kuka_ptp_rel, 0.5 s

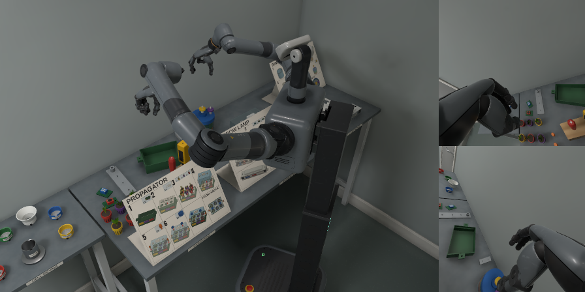R joints 46 78 -20 124 72 -86 46, 557 -254 446, 1 0 -100, 100 9 1, 71, tips 16 3 124, 27 90 125, 6 90 124, -13 40 66. L joints 110 89 -82 101 -86 75 -142, 548 213 518, 1 1 -100, -100 -1 -1, 16, tips 17 -31 123, 25 -63 125, 6 -63 124, -13 -41 67. Torso joints 804. Base. Camera -185 1243 1366, 31 -71 -64, -92 -39 -1

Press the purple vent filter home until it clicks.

R: PTP_REL {A1 13.77, A2 -5.53, A3 -0.83, A4 -4.68, A5 7.15, A6 -7.27, A7 -5.55}
L: PTP_REL {A1 0.09, A2 -0.09, A3 0.03, A4 0.06, A5 -0.04, A6 0.10, A7 0.15}
L: GRIP(15.3)
